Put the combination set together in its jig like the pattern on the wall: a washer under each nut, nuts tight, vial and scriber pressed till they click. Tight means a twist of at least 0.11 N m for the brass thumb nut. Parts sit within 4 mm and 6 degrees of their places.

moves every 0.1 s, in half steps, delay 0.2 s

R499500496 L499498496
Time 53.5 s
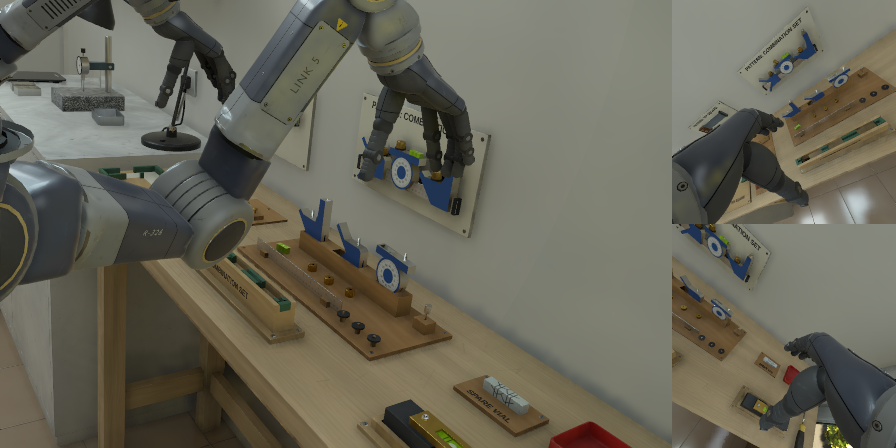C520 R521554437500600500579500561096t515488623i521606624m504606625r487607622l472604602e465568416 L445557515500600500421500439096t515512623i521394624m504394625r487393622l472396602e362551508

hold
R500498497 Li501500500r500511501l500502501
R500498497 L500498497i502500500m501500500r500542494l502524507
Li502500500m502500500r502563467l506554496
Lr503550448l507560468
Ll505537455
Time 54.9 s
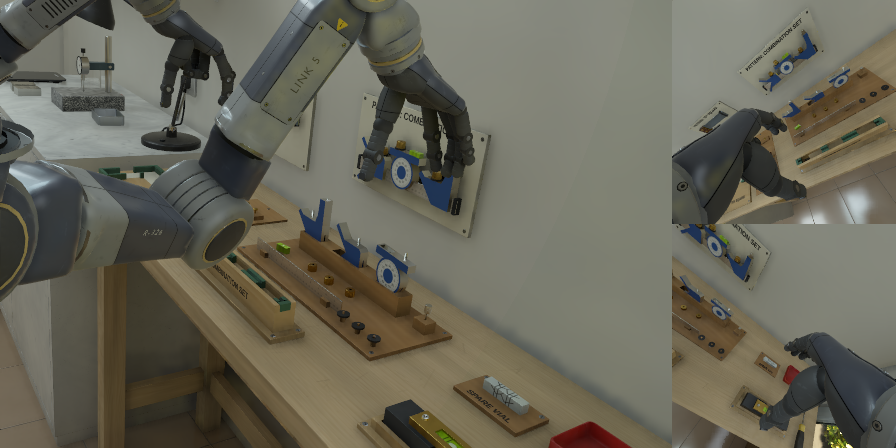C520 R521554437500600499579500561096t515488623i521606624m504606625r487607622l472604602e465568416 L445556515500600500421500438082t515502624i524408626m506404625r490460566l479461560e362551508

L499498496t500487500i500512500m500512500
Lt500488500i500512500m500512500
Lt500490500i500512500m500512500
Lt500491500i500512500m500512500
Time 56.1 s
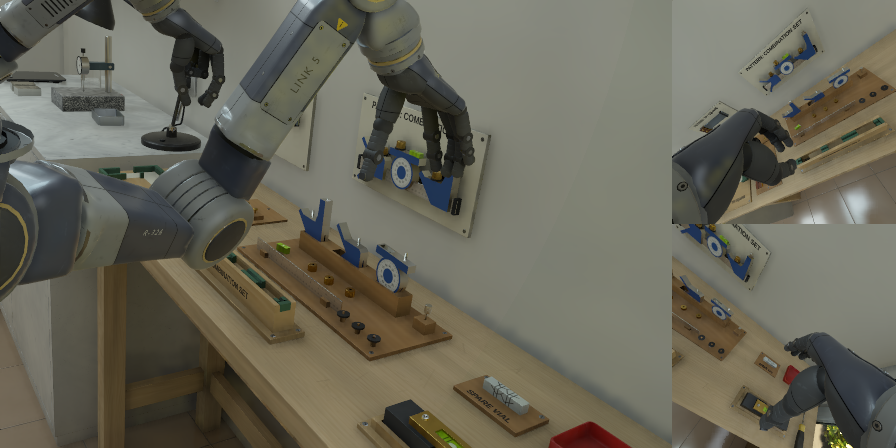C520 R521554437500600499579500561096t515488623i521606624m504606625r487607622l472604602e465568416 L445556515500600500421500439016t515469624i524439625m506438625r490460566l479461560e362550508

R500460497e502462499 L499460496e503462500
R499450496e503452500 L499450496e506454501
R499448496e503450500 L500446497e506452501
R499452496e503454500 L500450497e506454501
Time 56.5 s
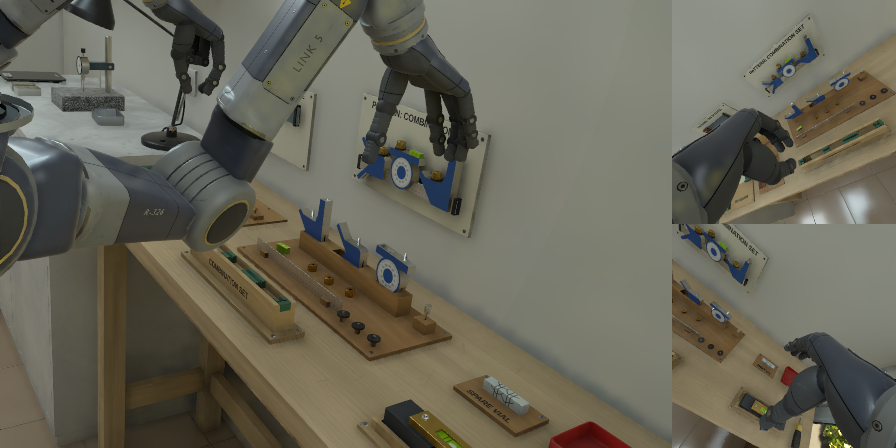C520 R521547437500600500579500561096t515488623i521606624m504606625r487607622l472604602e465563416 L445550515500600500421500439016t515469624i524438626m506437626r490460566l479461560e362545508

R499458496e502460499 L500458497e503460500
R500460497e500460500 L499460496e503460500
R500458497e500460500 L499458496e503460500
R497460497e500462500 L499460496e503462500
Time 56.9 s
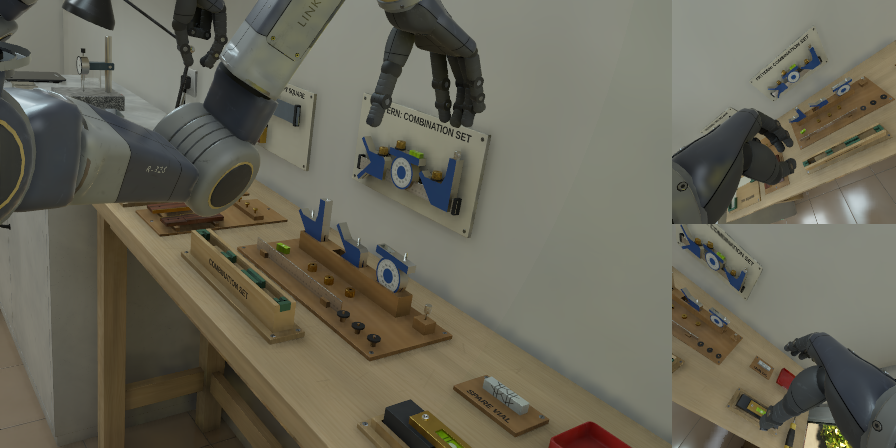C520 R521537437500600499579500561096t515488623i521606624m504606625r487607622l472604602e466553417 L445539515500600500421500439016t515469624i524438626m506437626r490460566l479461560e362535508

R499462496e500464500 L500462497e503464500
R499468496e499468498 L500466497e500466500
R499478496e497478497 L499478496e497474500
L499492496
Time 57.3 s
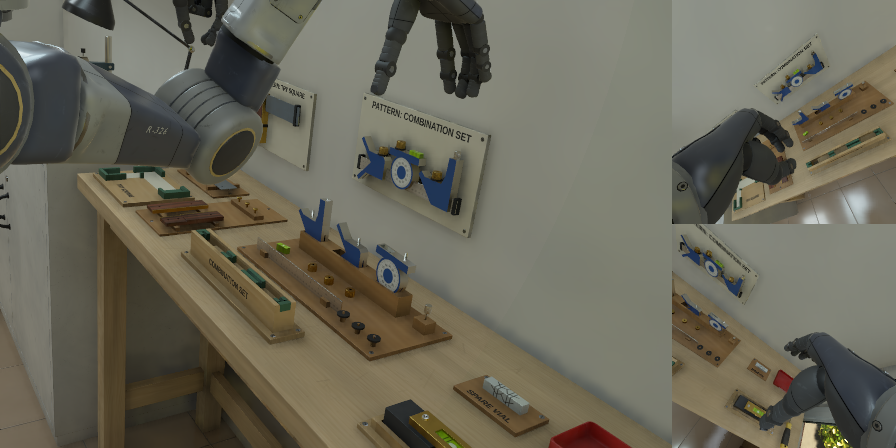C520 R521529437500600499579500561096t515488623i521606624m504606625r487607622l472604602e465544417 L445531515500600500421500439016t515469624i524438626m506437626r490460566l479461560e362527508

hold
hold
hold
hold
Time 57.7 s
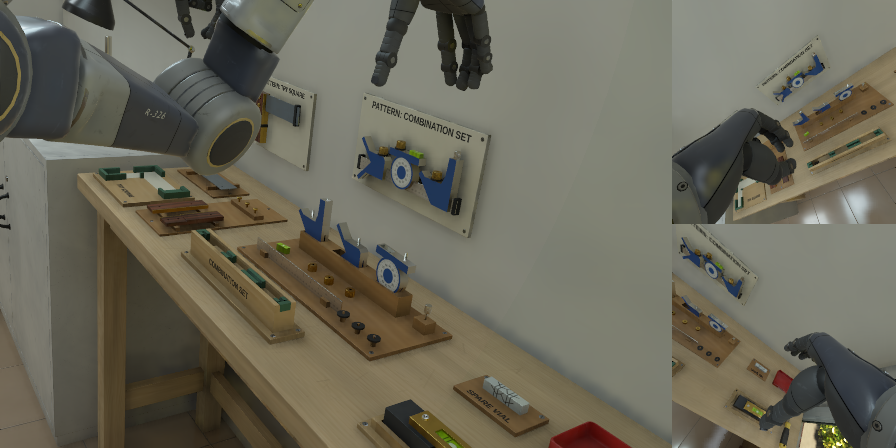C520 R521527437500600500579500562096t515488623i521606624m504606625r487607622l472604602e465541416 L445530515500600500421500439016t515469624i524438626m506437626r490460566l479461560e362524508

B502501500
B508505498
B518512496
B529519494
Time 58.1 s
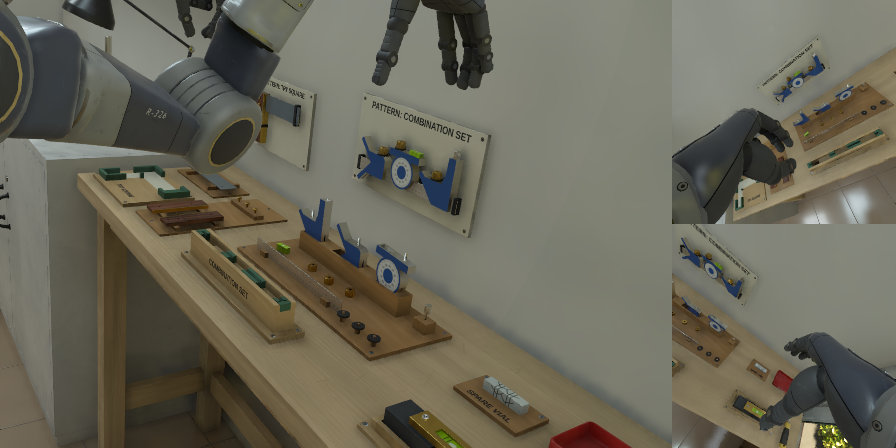C520 R521527437500600500579500561096t515488623i521606624m504606625r487607622l472604602e465541417 L446529515500600500421500439016t515469624i524438626m506437626r490460566l479461560e362524509

B538525492
B544528490
B547530490
R497498497 B547530490
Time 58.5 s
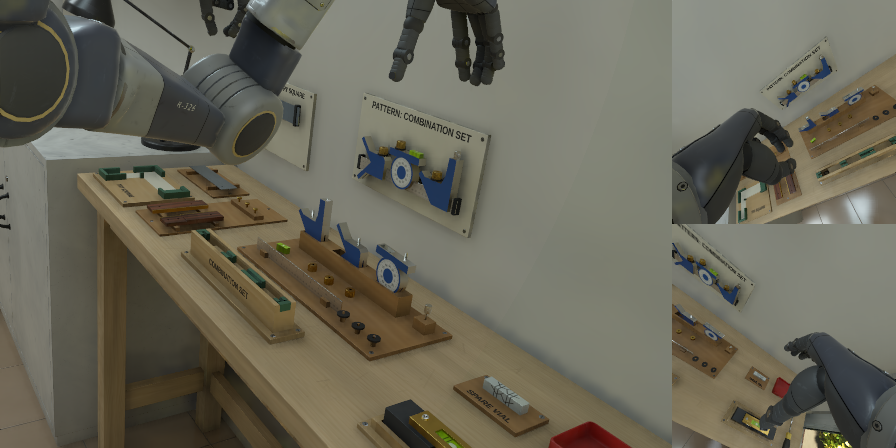C520 R528527449500600500580500560096t515488623i521606624m504606625r487607622l472604602e470541428 L454529529500600500420500440016t515469624i524438626m506437626r490460566l479461560e369524522

B544529490
B539525491
B532520493
B522514496
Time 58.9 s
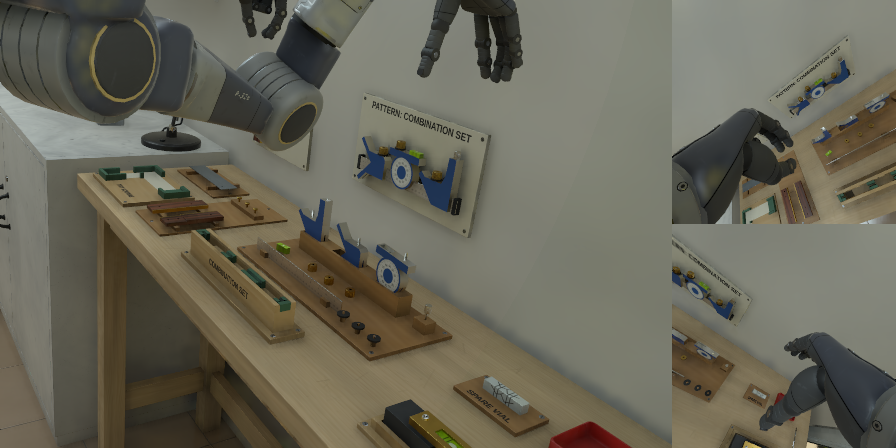C520 R538527469500600499582501557096t515488623i521606624m504606625r487607622l472604602e480541448 L467530550500600499418499443016t515469624i524438626m506437626r490460566l479461560e381524545

B511507498
hold
hold
hold
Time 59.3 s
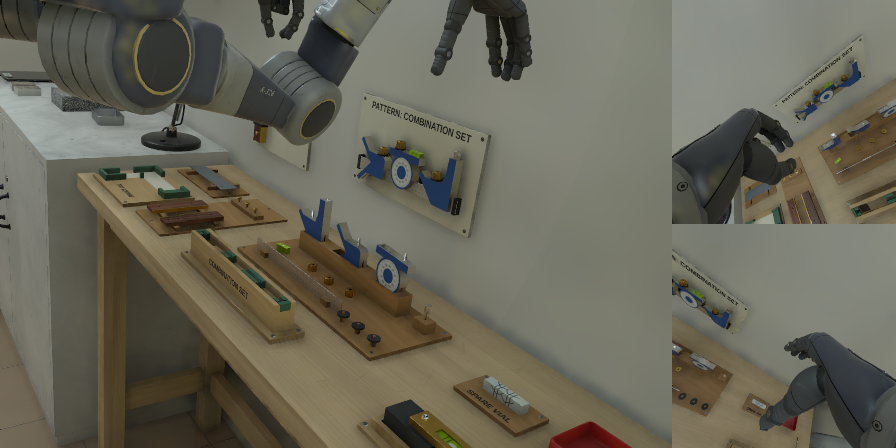C520 R543527476500600499583501556096t515488623i521606624m504606625r487607622l472604602e485541458 L472530559500600499417499444016t515469624i524438626m506437626r490460566l479461560e388523557

hold
hold
hold
hold
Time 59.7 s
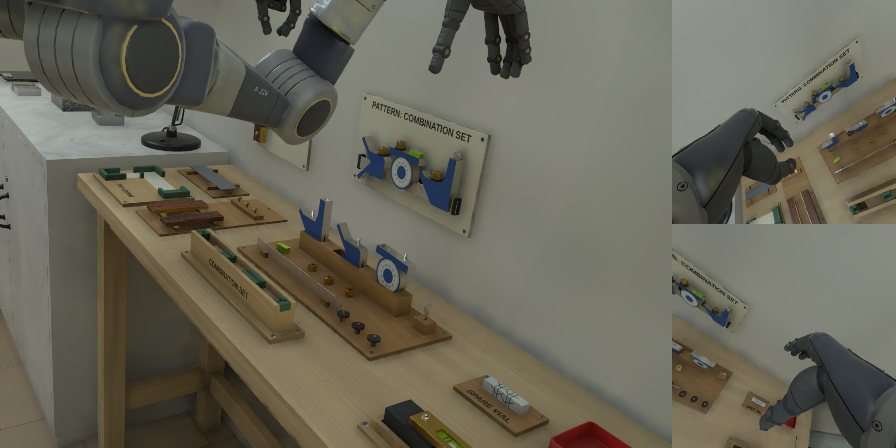C520 R542527474500600500583500556096t515488623i521606624m504606625r487607622l472604602e485541458 L471529557500600500417500444016t515469624i524438626m506437626r490460566l479461560e387523556

hold
R497498490 L498498491
R496498480e486496509 L502514490
R495500465e477486516 L508536488
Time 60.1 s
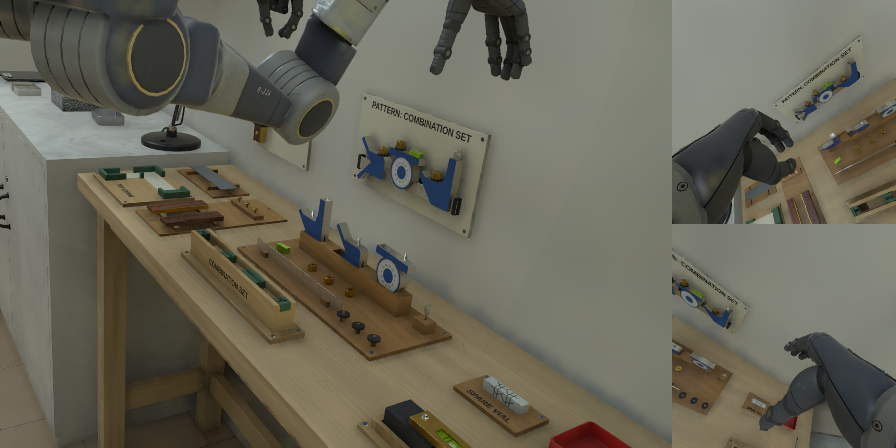C520 R542527475500600499583500556096t515488623i521606624m504606625r487607622l472604602e485541458 L472529557500600500417500444016t515469624i524438626m506437626r490460566l479461560e388524556

R491498445e473476520 L515564480
R487498425e467468522 L520584473
R484498409e468456521 L520594468
R482500400e477450516 L522598467
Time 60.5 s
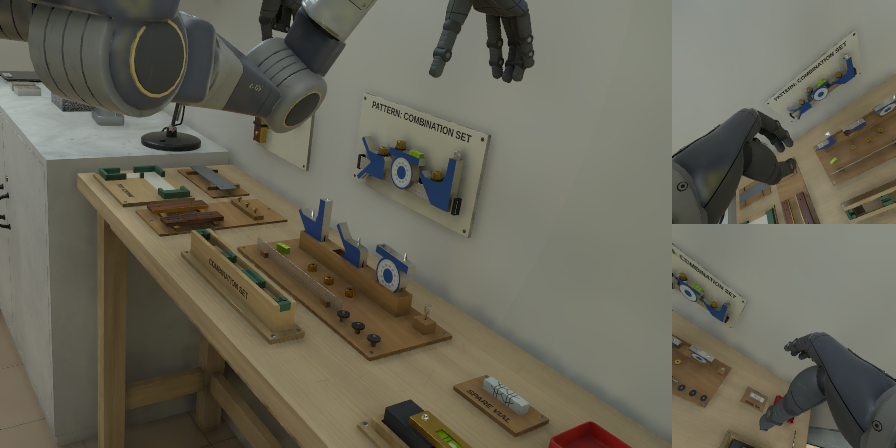C520 R541527466500600500583500556096t515488623i521606624m504606625r487607622l472604602e481538461 L474540555500600500417499444016t515469624i524438626m506437626r490460566l479461560e388529556

R481502399e489448509 L522602467
R482500400e503446503 L523602468
R484498402e510444497 L521600469
R484500402e515444493 L521602469
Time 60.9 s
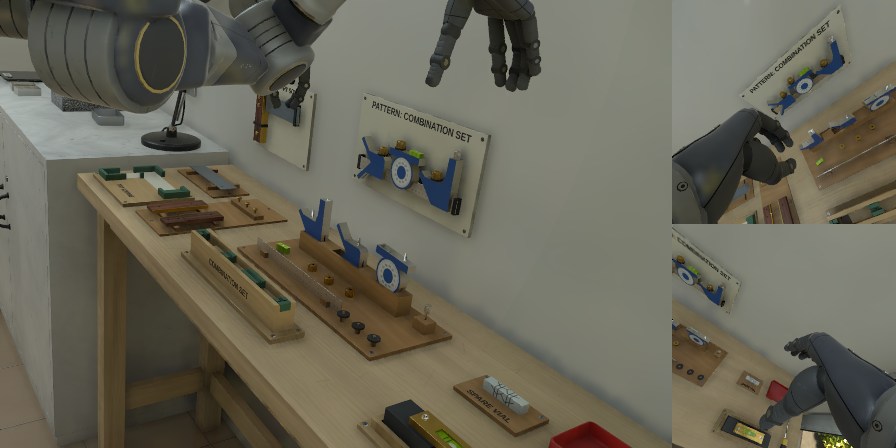C520 R537527446500600500583500556096t515488623i521606624m504606625r487607622l472604602e476528464 L479562548500600500417500444016t515469624i524438626m506437626r490460566l479461560e388541554

R485498406e521444488 L521600469
R485498416e518442485 L521602469
R489498436e509444485 L521602469
R491500458e500458490 L520602471
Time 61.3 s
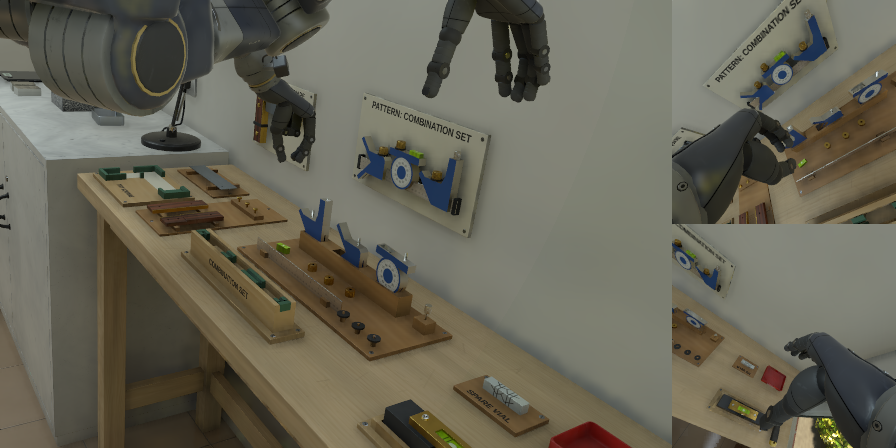C520 R534527426500600500583500556096t515488623i521606624m504606625r487607622l472604602e479515463 L484585542500600500417499444016t515469624i524438626m506437626r490460566l479461560e389553551

R495500478e497480497 L518602472
Re499494498 L518600472502500499500
L518590475
L515576480
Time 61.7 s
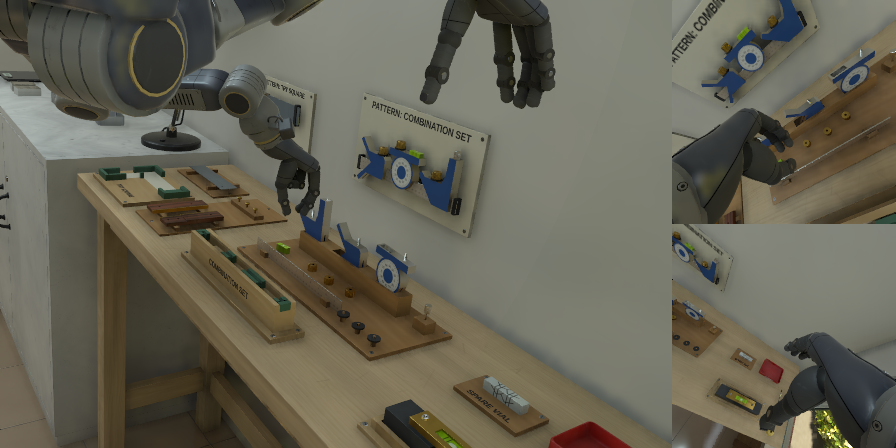C520 R533527418500600500583500556096t515488623i521606624m504606625r487607622l472604602e480506460 L489607536500600500417500444016t515469624i524438626m506437626r490460566l479461560e391564545

L507558486
L502540493e502512490
L500520497
hold
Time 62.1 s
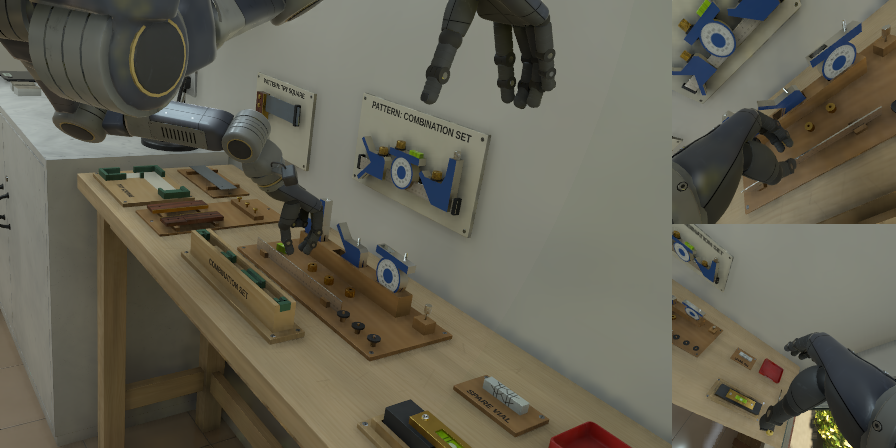C520 R533527418500600500583500556096t515488623i521606624m504606625r487607622l472604602e480506460 L491623532500600500417500444016t515469624i524438626m506437626r490460566l479461560e393572539

L499500498
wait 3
R496498495 L497498500
L498498501
hold
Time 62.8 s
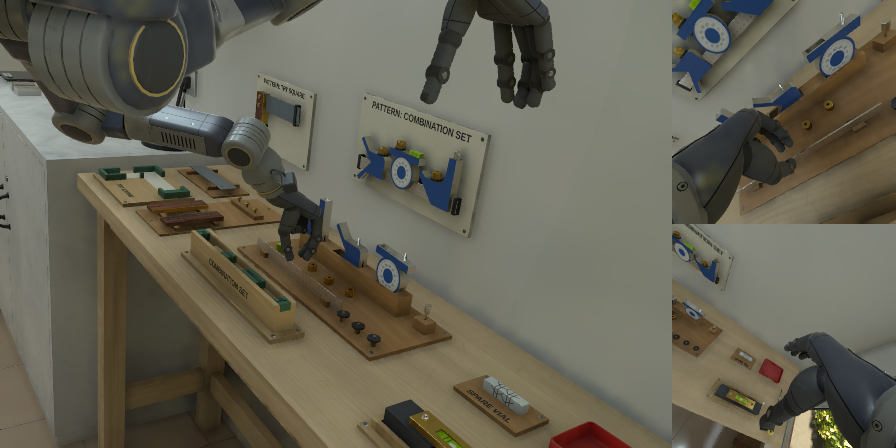C520 R533527418500600500583500556096t515488623i521606624m504606625r487607622l472604602e480506460 L492625532500600500417500444016t515469624i524438626m506437626r490460566l479461560e393572539

hold
L499498498
hold
L499504498
L499516498
L497526500
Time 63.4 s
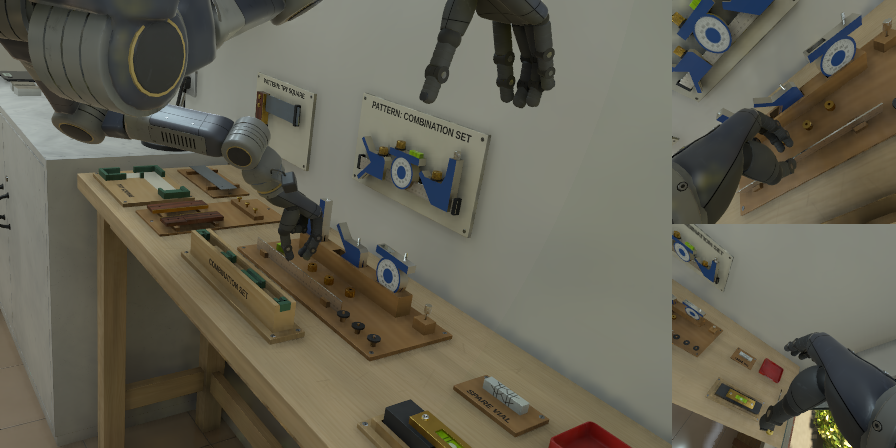C520 R533527418500600500583500556096t515488623i521606624m504606625r487607622l472604602e480506460 L492625533500600500417500444016t515469624i524438626m506437626r490460566l479461560e393572539

L497528500
L499522498
hold
hold
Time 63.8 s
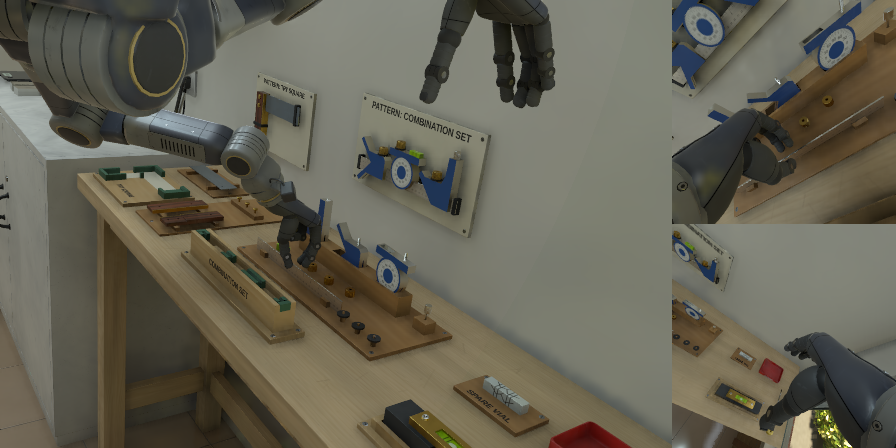C520 R533527418500600500583500556096t515488623i521606624m504606625r487607622l472604602e480506460 L491630533500600500417500444016t515469624i524438626m506437626r490460566l479461560e392574537

L499498498
hold
Lt500495500i500506500m501505500
hold
Lt500495500i500506500m500506500
Lt500495500i500506500m500506500
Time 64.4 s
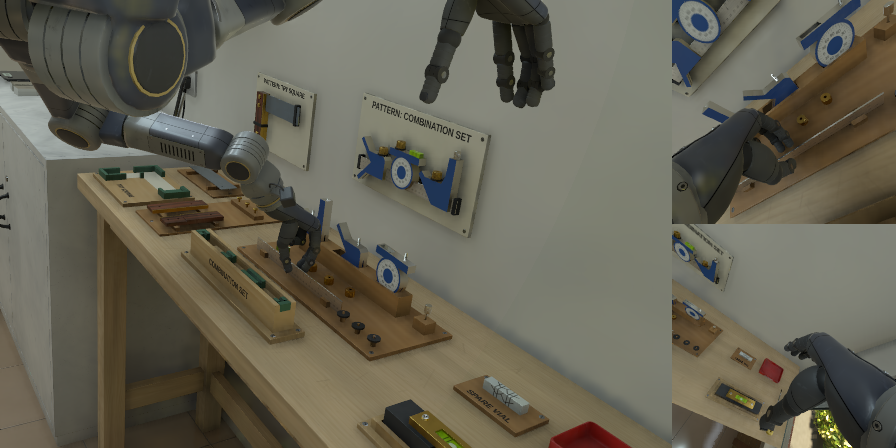C520 R533527418500600500583500556096t515488623i521606624m504606625r487607622l472604602e480506460 L491631533500600500417500444014t515468624i524439626m506439626r490460566l479461560e392574537

Lt500496500i500506500m500506500
Lt500495500m500505500
L499496498t500497499i499503499m500502499
L499490498t501489496i498506497m499504497r500500498l500500498
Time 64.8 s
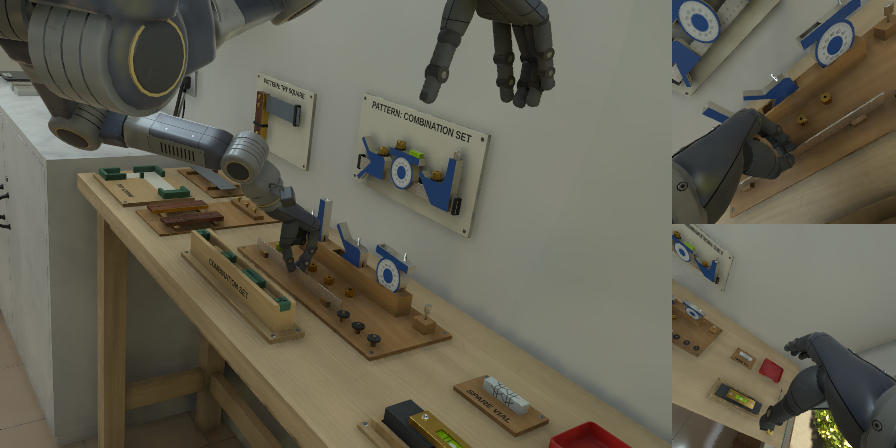C520 R533527418500600500583500556096t515488623i521606624m504606625r487607622l472604602e480506460 L491631533500600500417500444000t515462625i524447626m507446626r490460566l479461560e392574537

L499482498t502482492i497509496m499508495r500500497l501500497
L499476498t502480491i497510495m499509495r500500497
L492470494t502481492i497511495r500500497l501499497e500486510
L483466488r500500497
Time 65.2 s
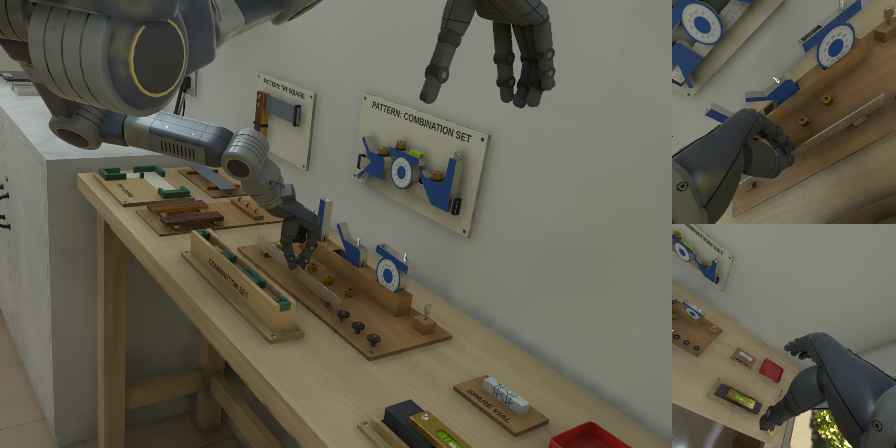C520 R533527418500600500583500556096t515488623i521606624m504606625r487607622l472604602e480506460 L492629533500600500417500444000t515460624i524448626m506448625r490460564l479461558e392574537

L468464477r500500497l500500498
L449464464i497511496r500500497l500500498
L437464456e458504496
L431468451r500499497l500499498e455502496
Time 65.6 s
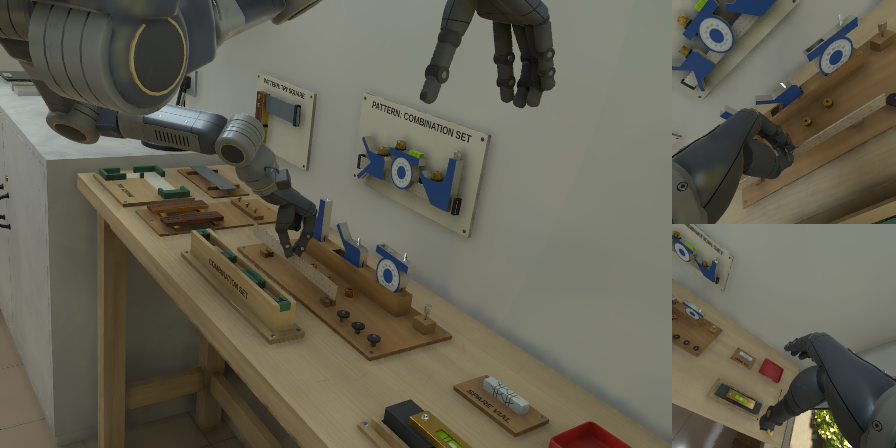C520 R533527418500600500583500556096t515488623i521606624m504606625r487607622l472604602e480505460 L488623531500600500417500444000t515460624i524448625m506448625r490460561l479460555e390572539

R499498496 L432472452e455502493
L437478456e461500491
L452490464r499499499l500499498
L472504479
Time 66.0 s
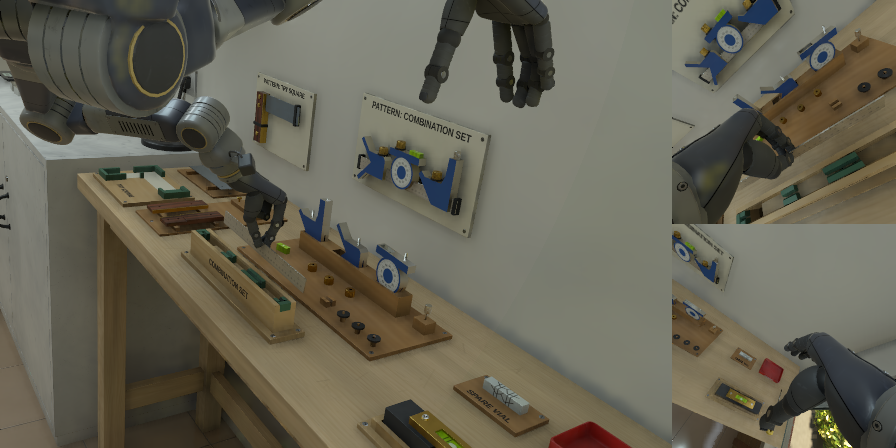C520 R533527418500600500583500556096t515488623i521606624m504606625r487607622l472604602e480506460 L474616521501600500417501444000t515460624i523448626m506448625r491459558l479459552e379573537

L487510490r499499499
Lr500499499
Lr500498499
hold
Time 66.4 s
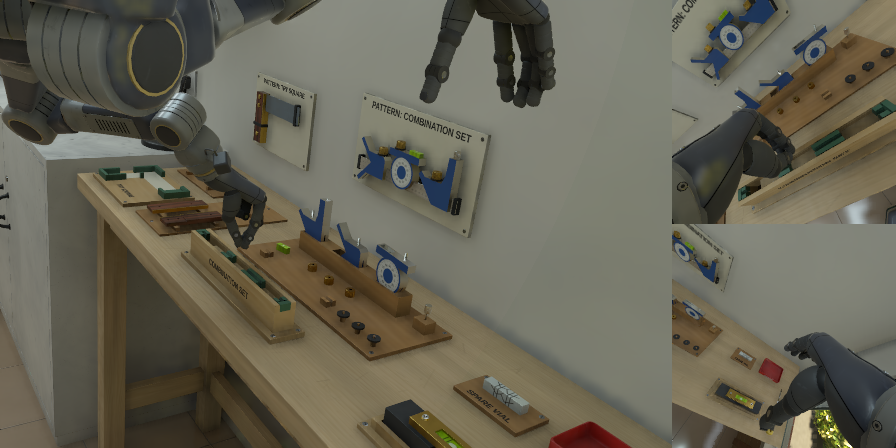C520 R533527418500600500583500556096t515488623i521606624m504606625r487607622l472604602e480505460 L467615516500600500417501444000t515456623i523450625m506450624r490458557l478458551e374574535

L497498497t502488496i499508497m499505498r500499499l500499499
Lt500497499i500503499m500501500r500499498l500499498
L499500498t500501500i501500500m500498501r500500499l500500499
Lt500513501i502488502m501486502r500501502l500501501
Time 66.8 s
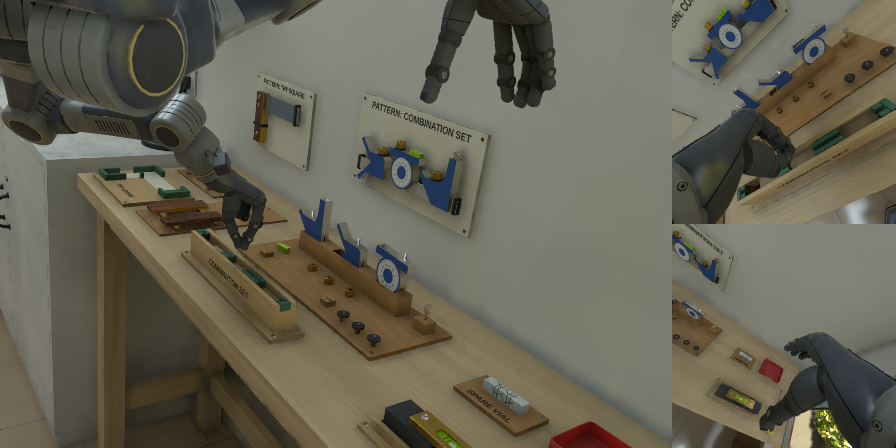C520 R533527418500600500583500556096t515488623i521606624m504606625r487607622l472604602e480505460 L467616516500600500417500444000t515456623i523450625m506450624r490457556l478458550e374574535

L499502498t499525501i502475501m500476501r500504507l501502506
L497502500t500528501i500473500m500475500r500502508l501503507
L498502501t500519500m500482499
L498502501i498491499r500500503
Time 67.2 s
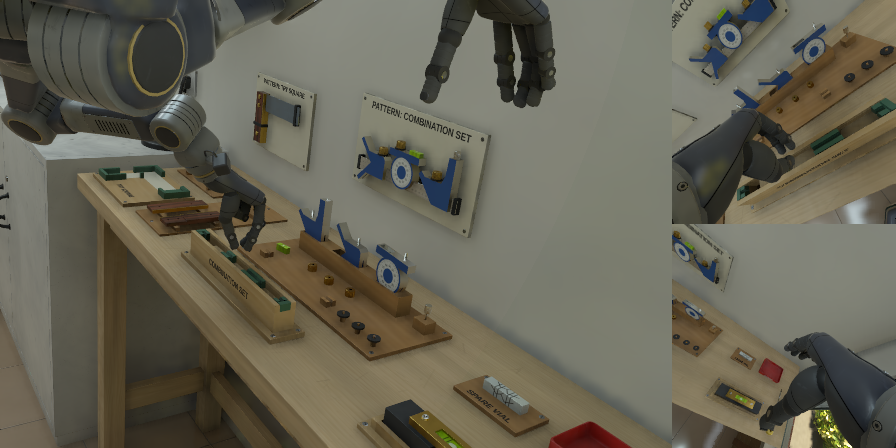C520 R533527418500600500583500556096t515488623i521606624m504606625r487607622l472604602e480505460 L467616516500600500417500444016t515469624i526438627m506437626r490458557l478459551e374574535

L496504501i499497499m500497500r500500502l500500502
L496504501r500500502
L498504501r500500502l500500502
L498504501
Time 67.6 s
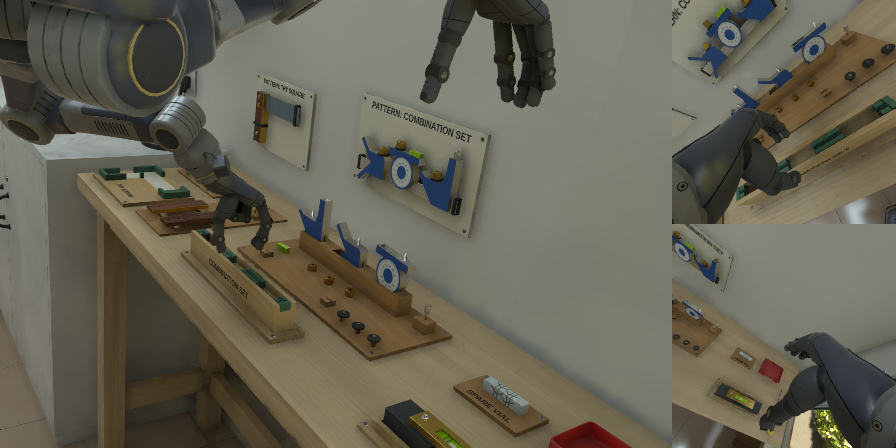C520 R533527418500600500583500556096t515488623i521606624m504606625r487607622l472604602e480505460 L466617517500600500417500444053t515487624i524420626m506419625r490460564l478461557e373574535

L498504501l501500502
L497504503r500500501
L496504501
L496504501
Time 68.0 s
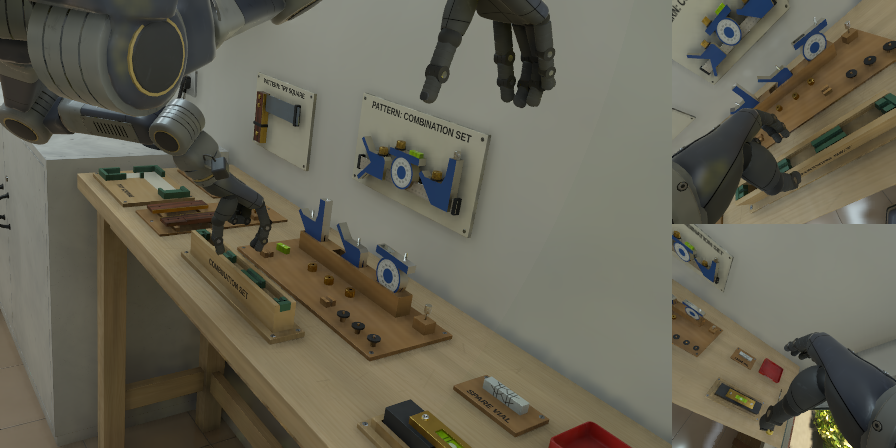C520 R533527418500600500583500556096t515488623i521606624m504606625r487607622l472604602e480505460 L466618517500600500417500444053t515488624i524419625m506419625r490459565l478461559e372573535

L497506503
L497506503
L497506503
L497504503
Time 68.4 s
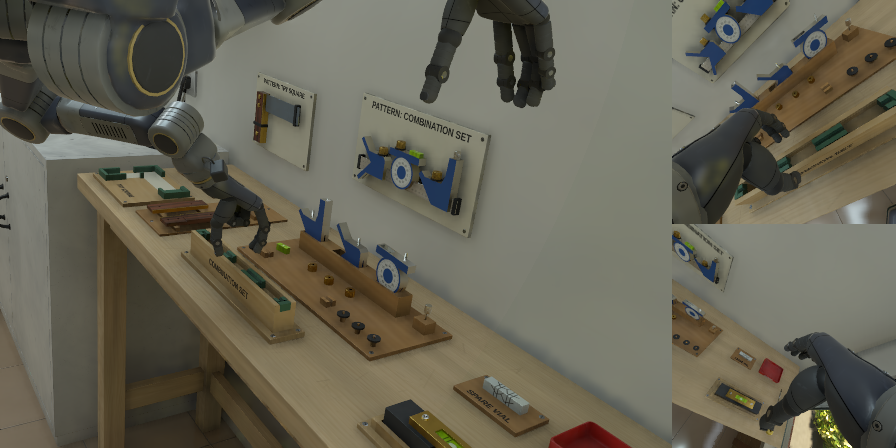C520 R533527418500600500583500556096t515488623i521606624m504606625r487607622l472604602e480505460 L466619518500600500417500444053t515488624i524419625m506419625r490459566l479461560e371573535

L498510501
L497520500
L499528498
L499532498
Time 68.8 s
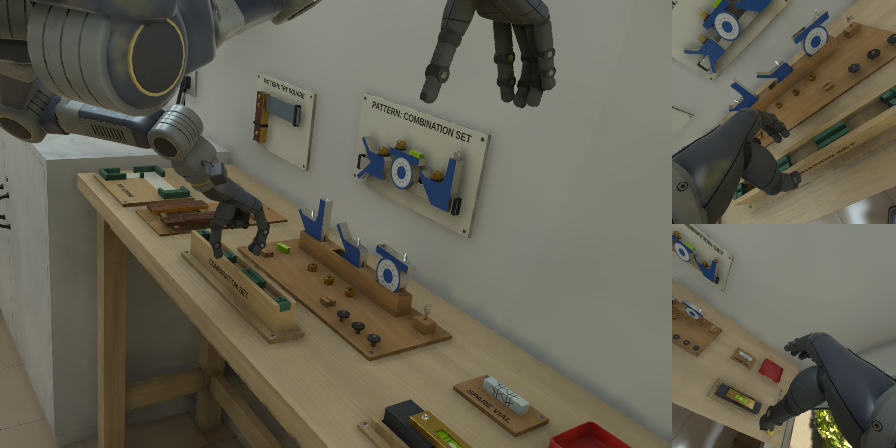C520 R533527418500600500583500556096t515488623i521606624m504606625r487607622l472604602e480505460 L465621519500600500417500444053t515488624i524419625m506419625r490459566l479461560e370573535

L499532498
L499530498
L499522496
hold
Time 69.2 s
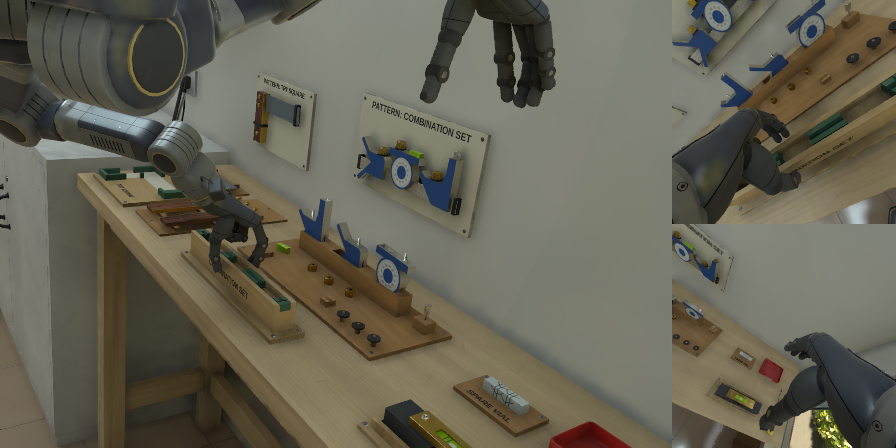C520 R533527418500600500583500556096t515488623i521606624m504606625r487607622l472604602e480505460 L465628519500600500417500444053t515488624i524419625m506419625r490459566l479461560e369575533

L499500498
hold
hold
Lt500491500i500508500m500509500
Lt500497500i500501500m500501500l500500499
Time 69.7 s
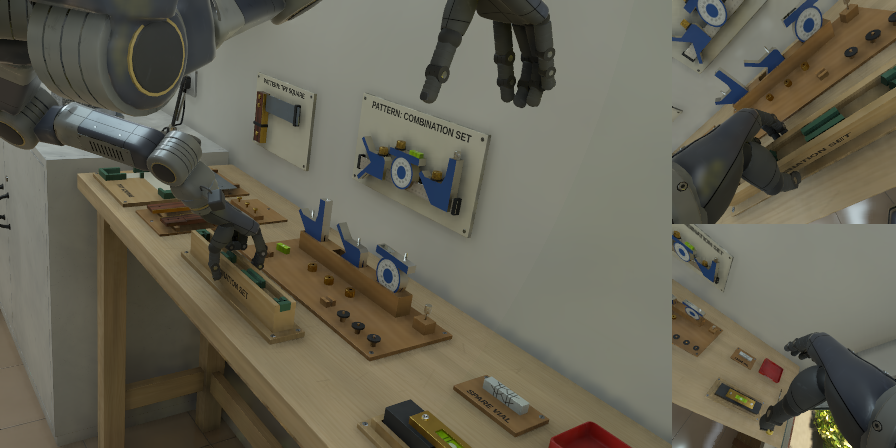C520 R533527418500600500583500556096t515488623i521606624m504606625r487607622l472604602e480505460 L465631519500600500417500444053t515488624i524419625m506419625r490459566l479461560e369575532

Lt501493500i499503500m500503499r500500498l500500498
Lt500496500i500505500m500505500r500501500l500500499
Li500505500m500505500l500500501
Lt500502500i500505500m500505500r500500501l500500501
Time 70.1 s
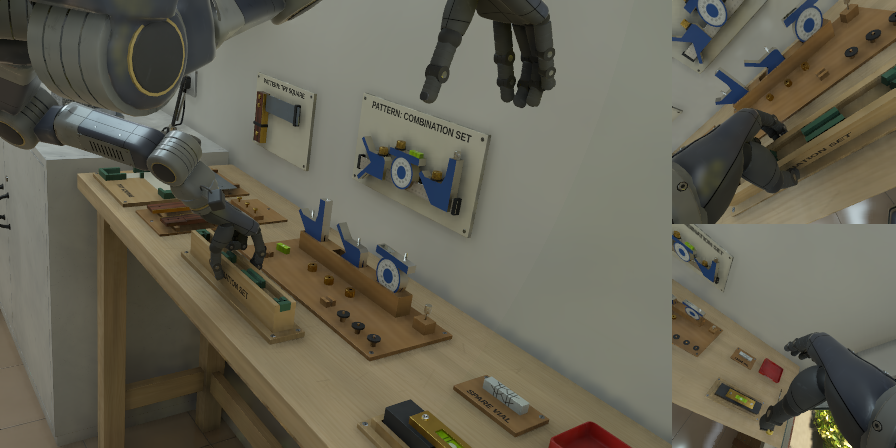C520 R533527418500600500583500556096t515488623i521606624m504606625r487607622l472604602e480505460 L465631519500600500417500444045t515483624i524423625m506423625r490459566l479461559e369575532

Lt500497500i500501500m500500499
L500500497t501492499i500502499m500501499r500499498l500500498
L505500488t501488498i500503499m500503499r500500497l501500497
L514498476t501488498i499503499r500500497
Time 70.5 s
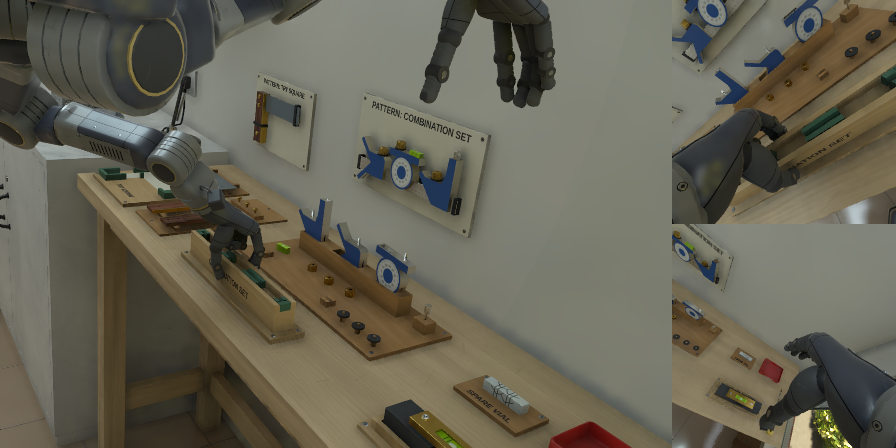C520 R533527418500600500583500556096t515488623i521606624m504606625r487607622l472604602e480505460 L465631519500600500417500444039t515483624i524428625m506428625r490460566l479461560e369575532

L520498465t502488498i499505499m500505499r500500497l501499497
L527498460t503488498r500500497e538520492
L527498457t504489498r500500497l500500498
L528498456r500500497l500500498
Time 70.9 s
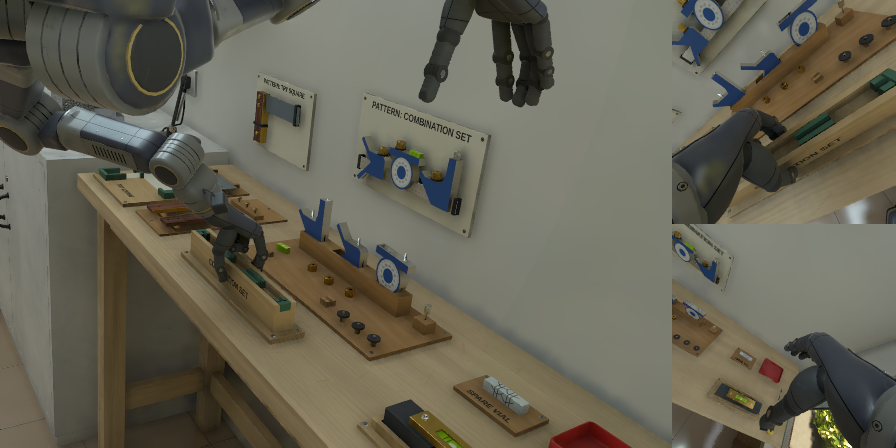C520 R532527418500600500583500556096t515488623i521606624m504606625r487607622l472604602e480505460 L467631515500600500417500444036t513480624i523429625m506429625r490460563l479461556e372578531

R499500496 L528498456t505488498l500500498
L527498454i500504500r500499497l500499498
L527498454l500499498
L528498456
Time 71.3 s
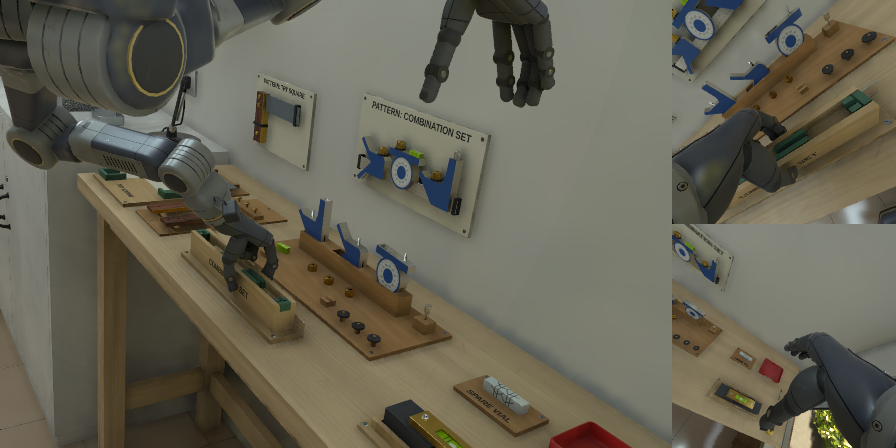C520 R532527418500600500583500556096t515488623i521606624m504606625r487607622l472604602e480506460 L473631508500600501417500444036t513480624i523430625m506429625r490460559l479460553e380582528

L528498456r499499499l500499499
L527498457
L528498456t505488498i500504499r499499499
L527500457r500499499e540510480
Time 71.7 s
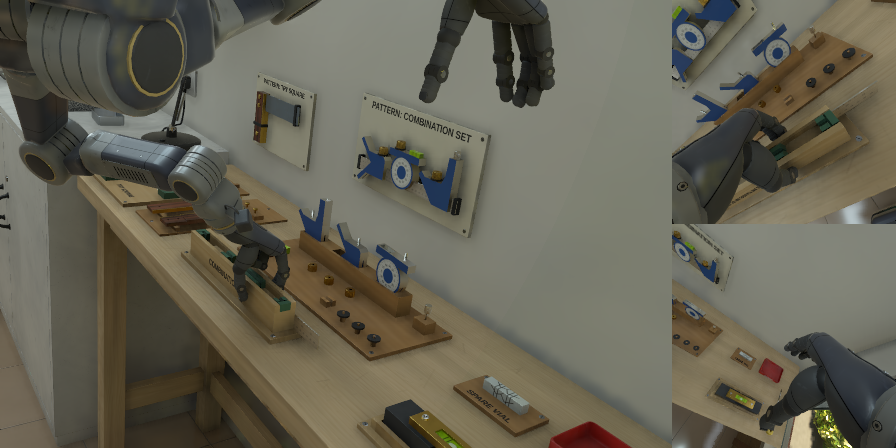C520 R532527418500600500583500556096t515488623i521606624m504606625r487607622l472604602e480506460 L478631500500600501417500444036t513480624i523430625m506429625r490459557l479459551e387587522

L526500456r500498499
L526498456
L524498460
L520498465
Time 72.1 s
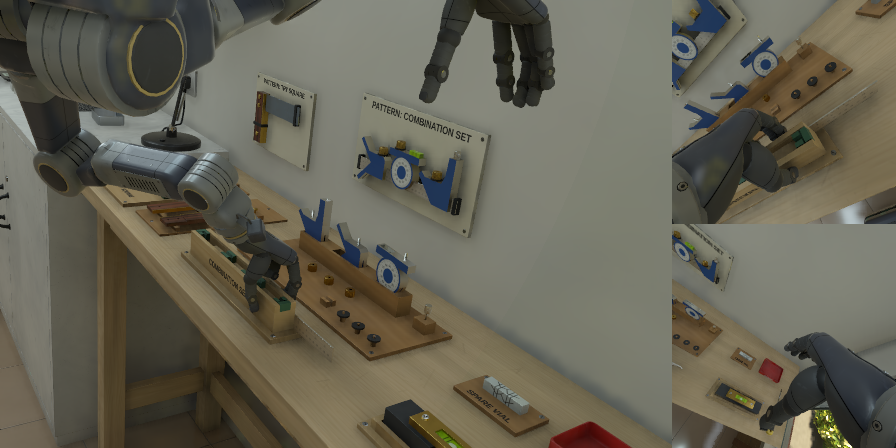C520 R532527418500600500583500556096t515488623i521606624m504606625r487607622l472604602e480506460 L484631492500600501417500444036t514480624i523430625m506429625r490457556l478458551e395590518

L512498477
hold
hold
L504498489
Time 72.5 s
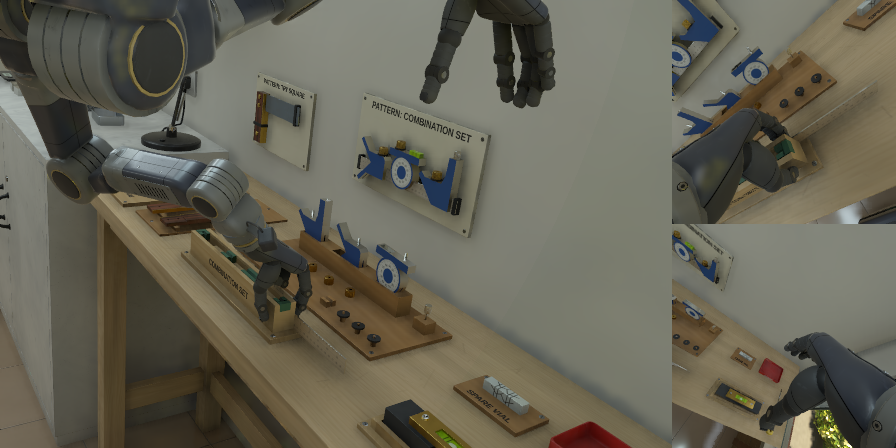C520 R533527418500600500583500556096t515488623i521606624m504606625r487607622l472604602e480506460 L488631486500600501417500444036t514480624i523429625m506429625r490457556l478458551e401590515

L507498486
L507500484
L507498484
L505498488
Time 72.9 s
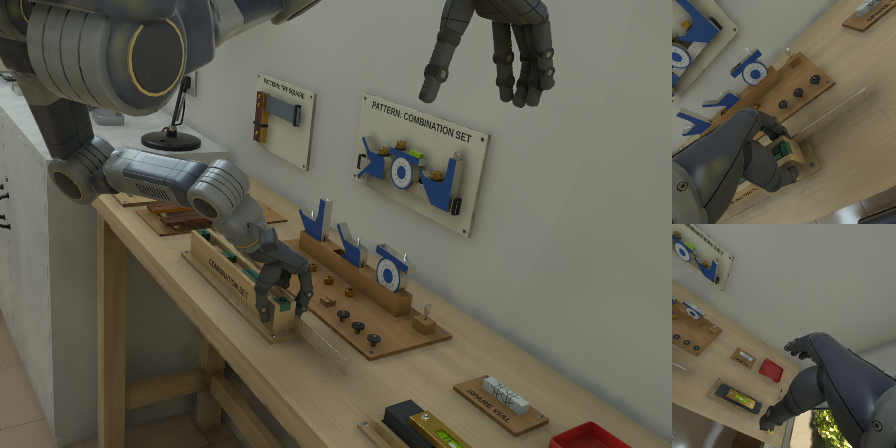C520 R532527418500600500583500556096t515488623i521606624m504606625r487607622l472604602e480506460 L488631485500600501417500444036t514480624i523429625m506429625r490457556l478458551e402591514

hold
hold
L499500498500500500500
hold
hold
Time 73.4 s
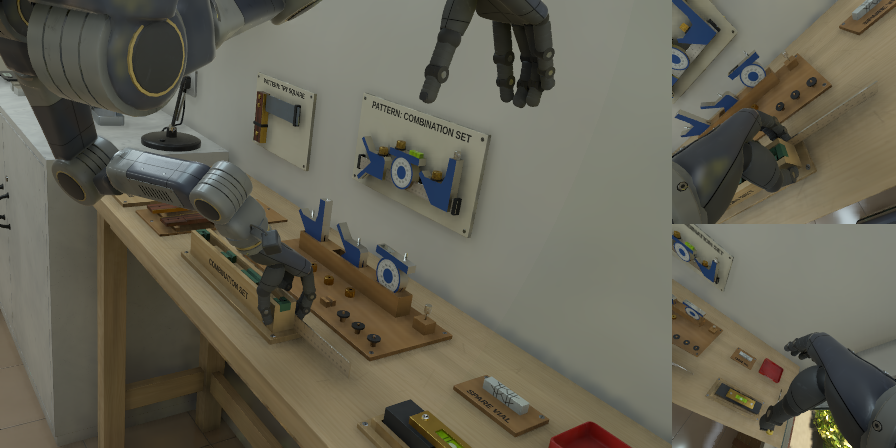C520 R533527418500600500583500556096t515488623i521606624m504606625r487607622l472604602e480506460 L489631484500600501417500444036t514480624i523429625m506429625r490457556l478458551e403590514

hold
L499500498
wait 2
Lt503488498
Lt503489498
Lt501495500i500502500m500502500
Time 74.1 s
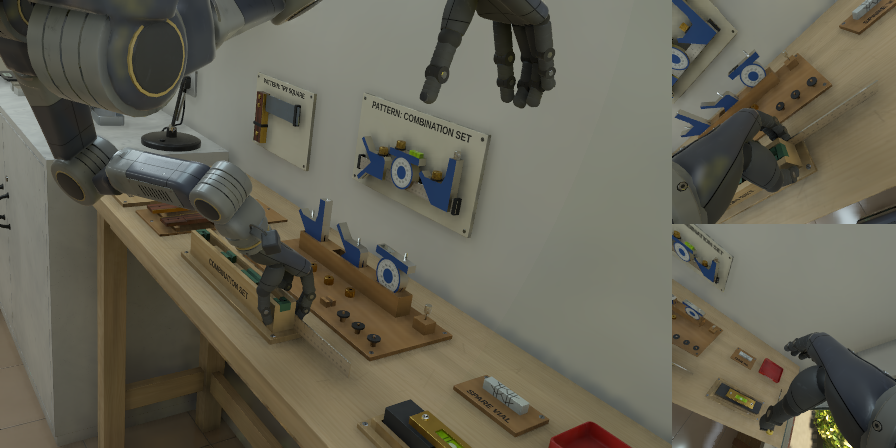C520 R533527418500600500583500556096t515488623i521606624m504606625r487607622l472604602e480506460 L489631484500600501417500444036t515480624i523429625m506429625r490457556l478458551e403591514

L499498496t500501500i500499500m500499500
L501498494t500502500i500498500m500498500
Lt500503500i500497500m500497500
Lt500504500i500496500m500496500
Lt500503500i500495500m500496500r500501502l500501501
Lm500497500r500502503l501502503
